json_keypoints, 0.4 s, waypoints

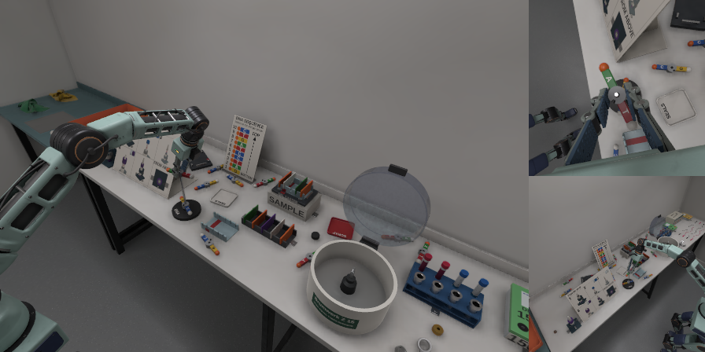R 699 -3 1040, 9 45 -89, 98 -21 0, 29. Base. Camera -31 -660 1687, 75 31 -58, 39 -92 2
{"arm": {"points": [687.6, -57.1, 1146.8, 675.1, 1.6, 1040.0, 722.6, -8.5, 1040.0]}, "base": [0.0, 0.0, 0.000]}

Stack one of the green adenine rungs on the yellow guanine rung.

{"arm": {"points": [687.4, -56.7, 1054.1, 679.7, 0.8, 947.2, 717.6, -7.3, 947.2]}}
